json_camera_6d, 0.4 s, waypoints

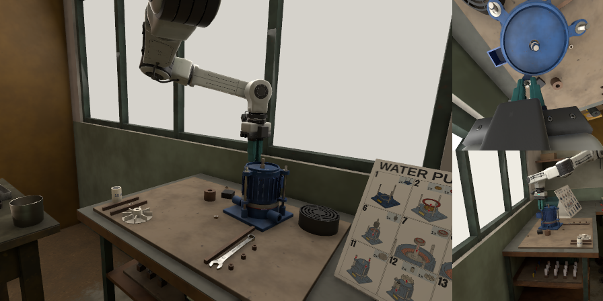R 97 26 874, -3 98 20, -83 8 -54, 13. Base. Camera 378, 4 -98 -20
{"arm": {"position": [0.097, 0.026, 0.874], "rotation": [0.550, 0.184, -0.815, -0.835, 0.083, -0.544], "gripper": 0.013}, "base": [0.000, 0.000, 0.000]}

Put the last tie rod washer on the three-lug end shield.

{"arm": {"position": [0.098, 0.029, 0.874], "rotation": [0.554, 0.186, -0.811, -0.832, 0.082, -0.549], "gripper": 0.023}, "base": [0.000, 0.000, 0.000]}
